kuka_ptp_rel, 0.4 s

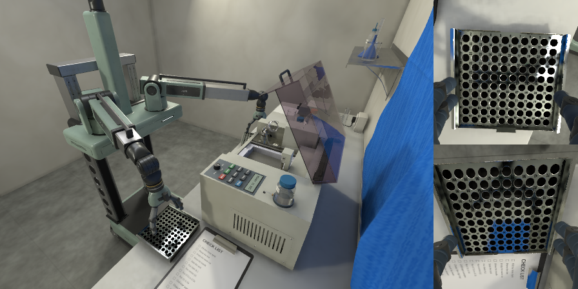R joints 16 80 60 3 -68 -107, 555 -297 89, 21 0 -98, -1 100 0, 121, tips 0 -70 146, 12 68 147, -12 68 146. L joints 40 83 256 9 -87 -24, 576 561 88, 5 -17 -98, -96 -30 0, 121, tips 0 70 146, 12 -68 147, -12 -68 147. Torso joints 686. Camera 996 -640 760, -45 72 -53, 85 53 1

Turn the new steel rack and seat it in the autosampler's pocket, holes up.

R: PTP_REL {A1 0.61, A2 -1.64, A3 3.4, A4 0.04, A5 1.63, A6 -0.22}
L: PTP_REL {A1 0.12, A2 -1.15, A3 -2.9, A4 0.00, A5 1.11, A6 -0.30}
